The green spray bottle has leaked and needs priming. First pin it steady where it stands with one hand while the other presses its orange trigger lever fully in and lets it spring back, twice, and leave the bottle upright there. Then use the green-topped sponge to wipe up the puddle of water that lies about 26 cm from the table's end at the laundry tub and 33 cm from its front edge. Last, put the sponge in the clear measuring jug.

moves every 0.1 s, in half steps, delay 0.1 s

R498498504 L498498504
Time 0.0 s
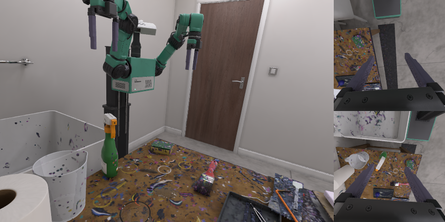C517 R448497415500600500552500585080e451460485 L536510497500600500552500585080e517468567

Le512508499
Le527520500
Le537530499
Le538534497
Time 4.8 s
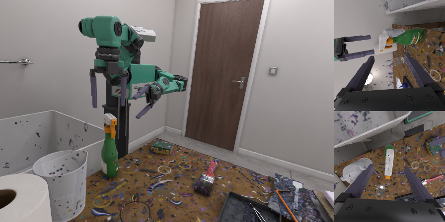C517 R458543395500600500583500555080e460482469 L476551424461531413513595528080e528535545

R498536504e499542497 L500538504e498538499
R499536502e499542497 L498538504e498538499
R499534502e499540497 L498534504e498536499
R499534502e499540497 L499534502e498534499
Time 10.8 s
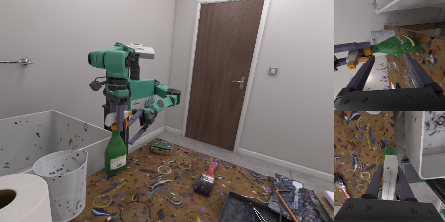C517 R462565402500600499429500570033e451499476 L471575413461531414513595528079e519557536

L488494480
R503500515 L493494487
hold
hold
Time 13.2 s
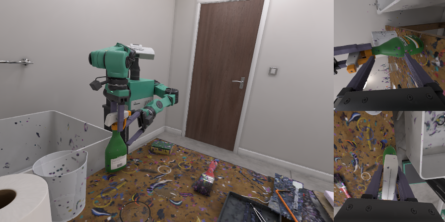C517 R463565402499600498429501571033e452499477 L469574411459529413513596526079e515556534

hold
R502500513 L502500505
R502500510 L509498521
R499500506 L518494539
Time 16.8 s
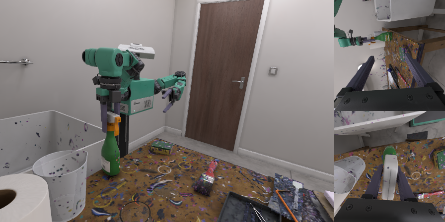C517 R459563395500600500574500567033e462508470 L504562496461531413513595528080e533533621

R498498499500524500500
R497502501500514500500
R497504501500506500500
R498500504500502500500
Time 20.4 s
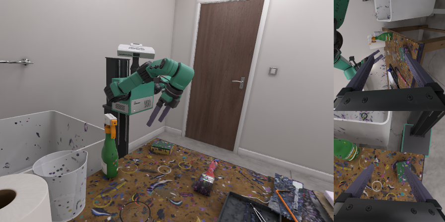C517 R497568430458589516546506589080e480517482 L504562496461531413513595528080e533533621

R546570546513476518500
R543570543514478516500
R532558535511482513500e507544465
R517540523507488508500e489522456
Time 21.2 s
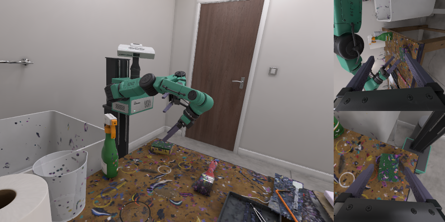C517 R509587442441579515525501597080e484532476 L504562496461531413513595528080e533533621

hold
hold
R496498500
R494500499
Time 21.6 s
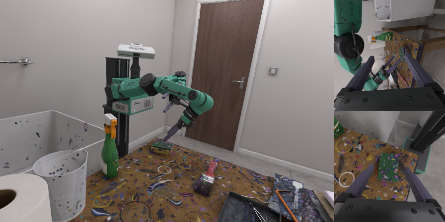C517 R509587442441579515525500597080e484532476 L504562496461531413513595528080e533533621

R494502499
hold
hold
R496500503
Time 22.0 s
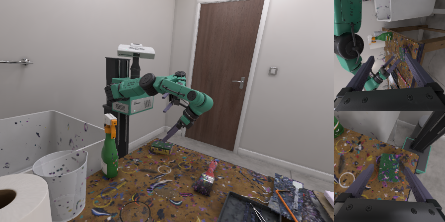C517 R509587442441579515525500597080e484532476 L504562496461531413513595528080e533533621

R497510501502502501500
R497526501
R497546501500502500500e511524506
R496556503e518528514
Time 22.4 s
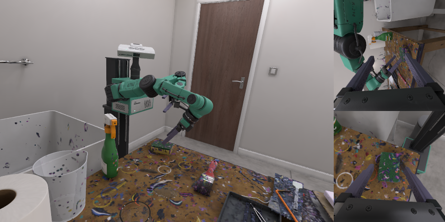C517 R509591442441579516526500596080e485534475 L504562496461531413513595528080e533533621

R496548503e513526509
R497532501e509522500
R497516501
R497504501500502500500
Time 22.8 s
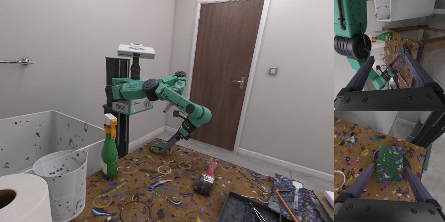C517 R509600442440579517527500596080e487538477 L504562496461531413513595528080e533533621

hold
R497498501500500500462
hold
hold
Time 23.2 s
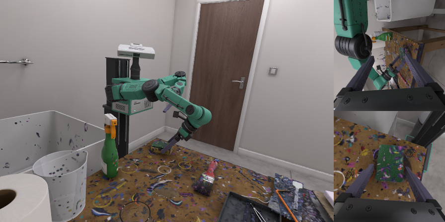C517 R509601442440579517527500596080e487539477 L504562496461531413513595528080e533533621

hold
R497500501498500499495
hold
R497498501500500500490
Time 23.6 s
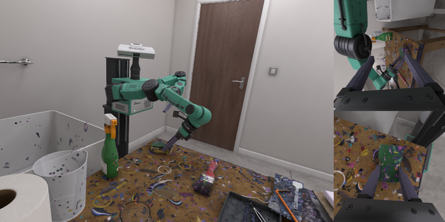C517 R509601442441579516527501596042e487539477 L504562496461531413513595528080e533533621

R497484501501500498490
R496472500501500498507
R496478500
hold
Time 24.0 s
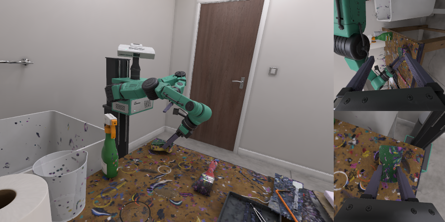C517 R509597442441579517527500596040e487537478 L504562496461531413513595528080e533533621

R497498501500500500497
hold
R497498501
R496486498
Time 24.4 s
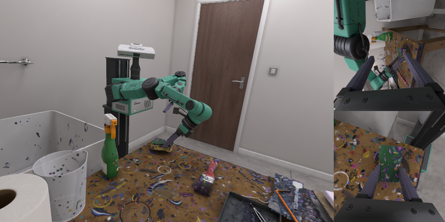C517 R509597441441579517527500596044e487537478 L504562496461531413513595528080e533533621

R495470493
R493468483500488500500
R491478470502474501500
R489490460502466501500
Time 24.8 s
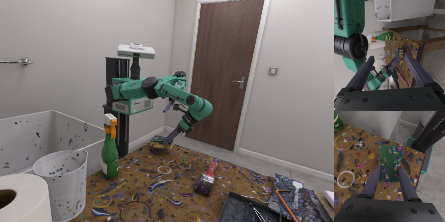C517 R508592438440579513521500598042e486536477 L504562496461531413513595528080e533533621

R488498453499462502500
R490500450497460501500
R490500450498460499500
R490498450500462500500
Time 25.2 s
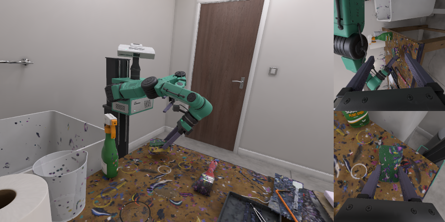C517 R506591428438579496493500600042e486535477 L504562496461531413513595528080e533533621

R492498451500462500500
R492500451498462499500
R492500451498460499500e497478510
R492498451500460500500e495478506
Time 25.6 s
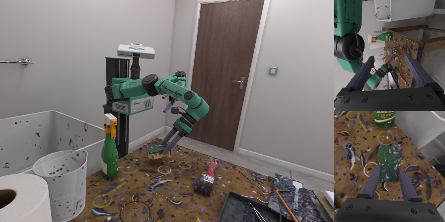C517 R505592417442579479465500594042e486532480 L504562496461531413513595528080e533533621

R493498449500462500500e495482506
R495500450498462499500e495482506
R496500451498462499500
R495498453498462499500
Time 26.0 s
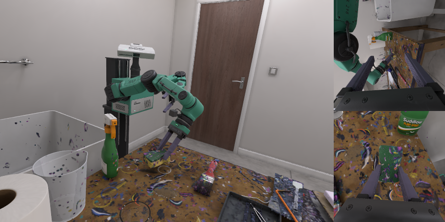C517 R504592406451579463439500580042e485528481 L504562496461531413513595528080e533533621

R495498453500462500500
R494500452500462500500
R496500451499460497500
R495500453499460497500
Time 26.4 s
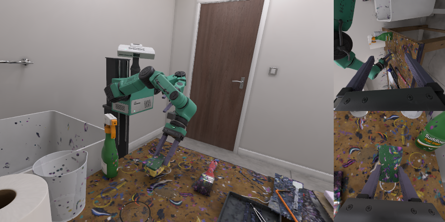C517 R503592395463579451419499559042e483523481 L504562496461531413513595528080e533533621

R495498453500462500500e484484487
R495500453500462500500e489490487
R497500453498462499500e485490485
R498504461498462499500e481488481
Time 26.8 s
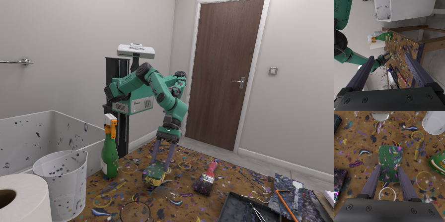C517 R503592384479579442406500533042e479519478 L504562496461531413513595528080e533533621

R500508466500464500500e475488474
R497518471500474500500e481498472
R497530480498486499500e489510474
R497536489498494499500e499518481
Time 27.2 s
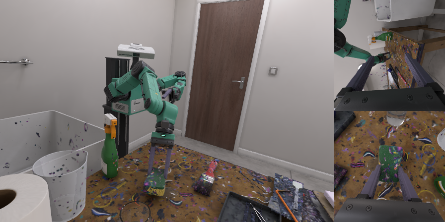C517 R502596377492579439401500512042e475517473 L504562496461531413513595528080e533533621

R499534497
R499522502
hold
R497506501503500499496
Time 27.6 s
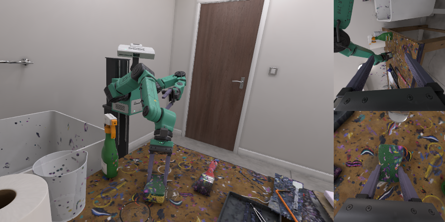C517 R502601376494578438400500510043e475520471 L504562497461531413513595528080e533533621

R497506501503500499509
R497504501
hold
hold
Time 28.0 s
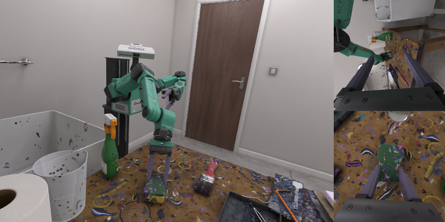C517 R502601376494579438400500510043e475520470 L504562496461531413513595528080e533533621

hold
R498500499500500500500
hold
hold
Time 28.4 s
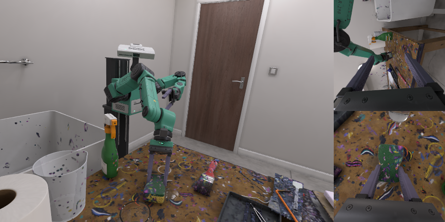C517 R502601376494578438400500509044e475520470 L504562496461531413513595528080e533533621

hold
hold
R512504502
R527506500503502499500
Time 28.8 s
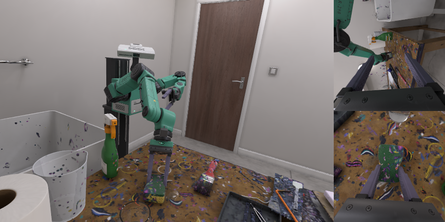C517 R503601376494578438400500509044e475520470 L504562496461531413513595528080e533533621

R539504498e524536501
R547504495e529546504
R554502496500500500500
R553502498
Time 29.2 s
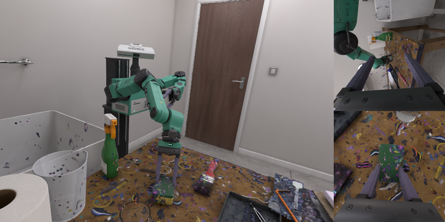C517 R511602375494579439401500510044e479526471 L504562496461531413513595528080e533533621

R546504499
R532504499
R506502501
R480502503
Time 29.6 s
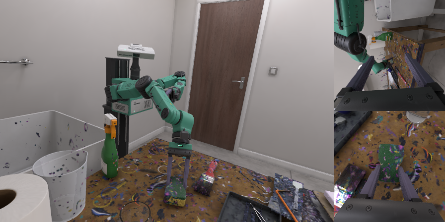C517 R519602374493579439401500510044e481534469 L504562496461531413513595528080e533533621

R459502506
R446502508
R448504509
R458500507
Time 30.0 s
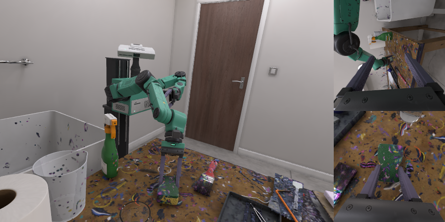C517 R511601375494579438400501510044e480528471 L504562496461531413513595528080e533533621

R473486504
R487468500502502501500
R488446498502506496500
R484432496499512493500
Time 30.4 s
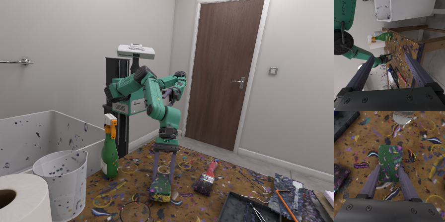C517 R507597375494579439401500511043e478523473 L504562496461531413513595528080e533533621

R479442496500522487500
R479456496500528482500
R477466492499532479500
R473468491499532479500
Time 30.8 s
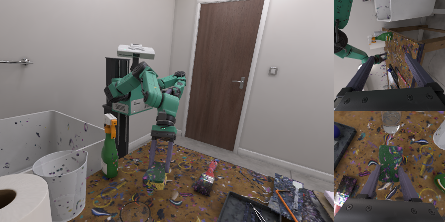C517 R503587374493580440404509524043e476518474 L504562496461531413513595528080e533533621

R471468491499532479500
R471468491499532479500
R471468491499532479500
R472468492499532479500
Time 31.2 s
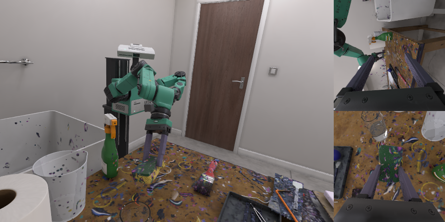C517 R497580372491581442415524547043e474517474 L504562496461531413513595528080e533533621

R472468492499532479500
R472468492499532479500
R472468492499530479500
R472468492499530479500
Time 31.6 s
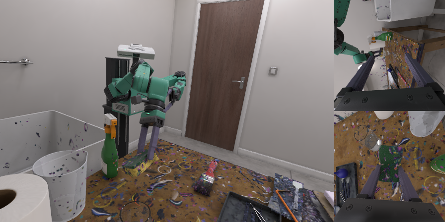C517 R491573370490583445436538567043e473515473 L504562496461531413513595528080e533533621

R472468492499532479500
R472468492499532479500e486494488
R472470492499532479500
R472470492499532479500
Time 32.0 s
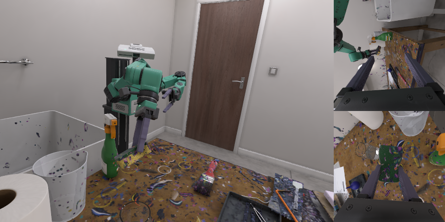C517 R486567368490584446457545578043e470514471 L504562496461531413513595528080e533533621

R472468492499530479500
R472470492499530479500
R471472491499532479500
R471474491499532479500
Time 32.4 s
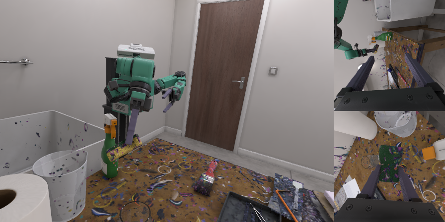C517 R479560366491585449488550586043e467513469 L504562496461531413513595528080e533533621

R471476491499532479500
R469476491499530479500
R469478491499530479500
R469480491499532479500
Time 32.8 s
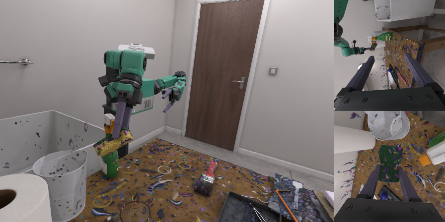C517 R474556364493587450513550586043e464513466 L504562496461531413513595528080e533533621

R467482490499532479500
R465484489499532479500
R467486490498532478500
R467488490499530479500
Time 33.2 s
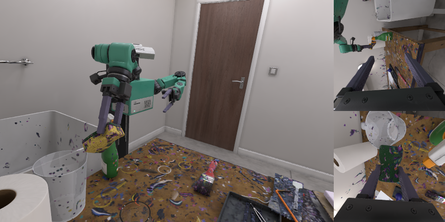C517 R466552361495588452544545578043e460514462 L504562496461531413513595528080e533533621

R465488489499530479500
R464492488499532479500
R464494488499532479500
R464496488499532479500
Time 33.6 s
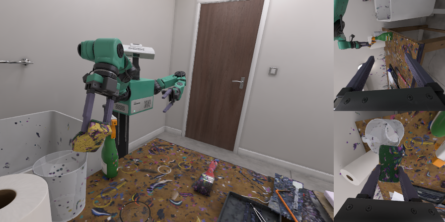C517 R459550358497588453568537564043e456514459 L504562496461531413513595528080e533533621

R461496489499532479500
R461496489498530478500
R461498489499530479500
R462498487499532479500
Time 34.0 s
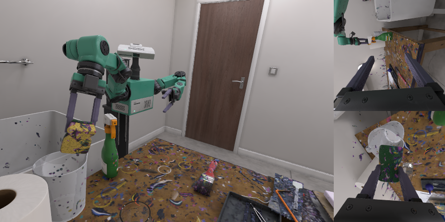C517 R451550354500588453586524546043e451515456 L504562496461531413513595528080e533533621

R462500487499530479500
R465500489499528481500
R474498493498522486500
R482496495498514490500
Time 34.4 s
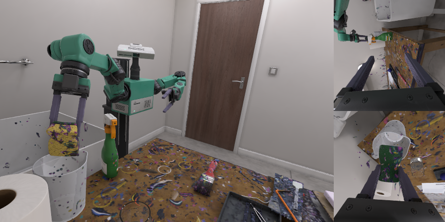C517 R443550351503588452596511526043e444518452 L504562496461531413513595528080e533533621

R491496500500508496500
hold
hold
hold
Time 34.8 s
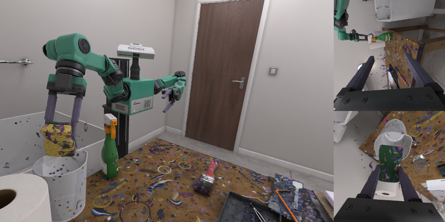C517 R441550351503588452598508520043e442519451 L504562496461531413513595528080e533533621

hold
R500496504
R502494505
hold
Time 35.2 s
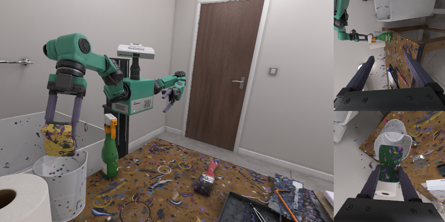C517 R442550351503588452598508521043e442518451 L504562496461531413513595528080e533533621

hold
hold
R499514502502500501500
R496536498504500500500
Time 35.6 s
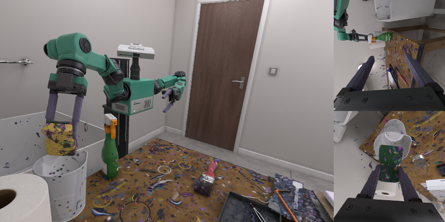C517 R442550351503588452598508521043e443518451 L504562496461531413513595528080e533533621

R496566495509500500500e488524480
R495590493513500500500e483540476
R497602494513500500500e492548476
R497602496511498501500
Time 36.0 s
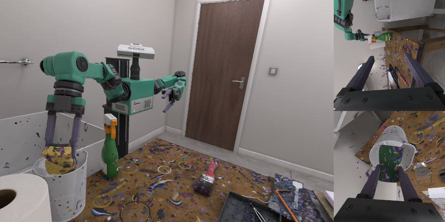C517 R441566349502591459598507521043e441524448 L504562496461531413513595528080e533533621

R500584500
R498564504503500499500
R499544506
R498532504498500499525
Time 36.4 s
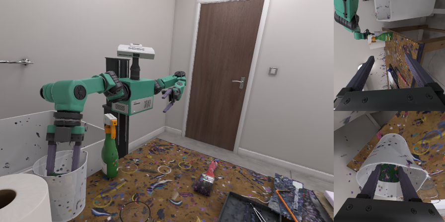C517 R441584349502593464597506522043e443530445 L504562496461531413513595528080e533533621

R501516503498500499500
hold
hold
R498494504
